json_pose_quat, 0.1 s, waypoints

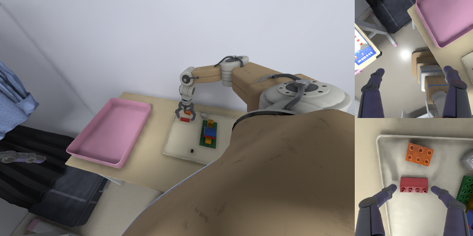R 389 -445 772, 0 0 -100, -86 -52 0, 75, tips 0 -46 146, 0 46 147. L 400 194 1090, 0 0 -100, 0 -100 0, 126, tips 0 75 146, 0 -74 147. Base. Head -45 51. Camera 74 -55 1391, 44 -44 -78, -71 -71 0
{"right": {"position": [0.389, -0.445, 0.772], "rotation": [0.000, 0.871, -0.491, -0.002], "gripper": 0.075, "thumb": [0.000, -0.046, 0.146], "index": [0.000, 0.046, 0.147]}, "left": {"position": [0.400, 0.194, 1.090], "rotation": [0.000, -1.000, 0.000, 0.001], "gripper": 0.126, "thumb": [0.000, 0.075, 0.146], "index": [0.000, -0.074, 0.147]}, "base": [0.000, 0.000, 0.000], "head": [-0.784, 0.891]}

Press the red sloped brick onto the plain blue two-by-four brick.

{"right": {"position": [0.389, -0.445, 0.767], "rotation": [0.001, 0.873, -0.488, 0.000], "gripper": 0.067, "thumb": [0.000, -0.043, 0.146], "index": [0.000, 0.042, 0.147]}, "left": {"position": [0.400, 0.194, 1.089]}, "base": [0.000, 0.000, -0.001], "head": [-0.777, 0.890]}
